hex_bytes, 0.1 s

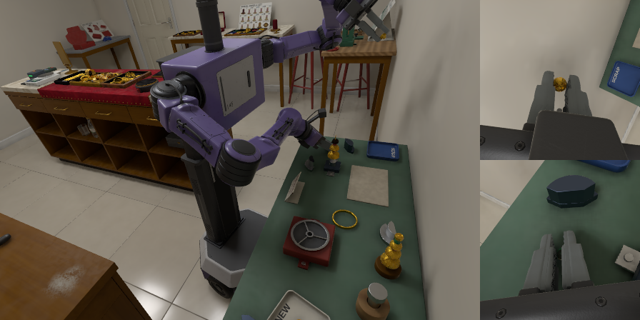R 263 554 806, 73 66 17, 23 0 -97, 12. L 370 180 778, 57 62 -55, -63 75 19, 16. Base. Camera 578, -7 58 81, 99 13 0

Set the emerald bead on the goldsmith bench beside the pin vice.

800800800800800800E66800800800800800800DF3800800800
